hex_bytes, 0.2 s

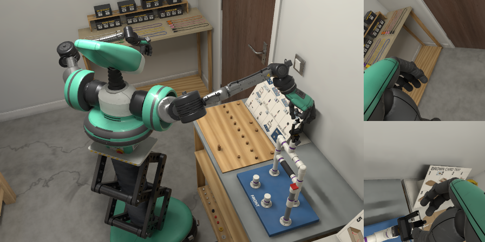R 385 850 942, 0 100 -1, 89 0 -45, 33, tips 15 26 124, 21 80 125, 4 69 125, -9 33 67, -20 34 61. L -276 990 1693, 0 100 0, -41 0 -91, 60, tips 15 -9 124, 21 -84 125, 4 -84 125, -13 -85 122, -28 -87 109. Base. Camera 1298, -5 66 75, 100 7 0

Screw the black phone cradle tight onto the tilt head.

7F57DD7F57F57FB270A7F8008008008008008008008008008008008008008008008008008008008008005FB800800800800800800800800800800800800800800800800800800
